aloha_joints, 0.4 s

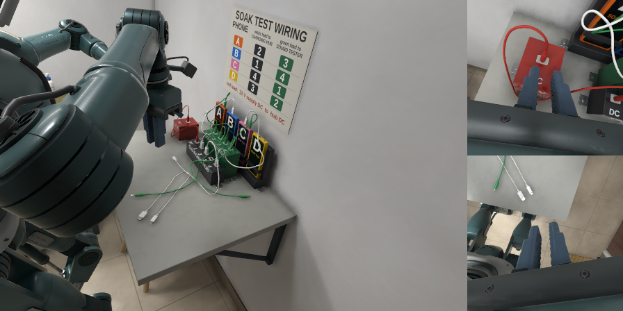R joints 136 58 -103 124 -59 96 -142, 330 -217 312, 6 3 -100, 44 -90 0, 13. L joints 101 54 -118 112 -141 57 -93, 567 259 119, 72 7 -69, 11 -99 1, 17. Torso joints 412. Base. Camera 192 -689 606, 49 68 -55, 85 -51 14
[1.765, 0.936, -2.061, 1.951, -2.465, 0.987, -1.619, 0.16, 2.370, 1.021, -1.802, 2.158, -1.024, 1.673, -2.470, 0.12, 0.412, 0.000, 0.000, 0.000]

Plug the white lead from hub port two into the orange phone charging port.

[1.736, 0.583, -1.917, 1.699, -2.004, 1.520, -1.135, 0.37, 2.370, 1.020, -1.802, 2.158, -1.024, 1.673, -2.469, 0.12, 0.412, 0.000, 0.000, 0.000]
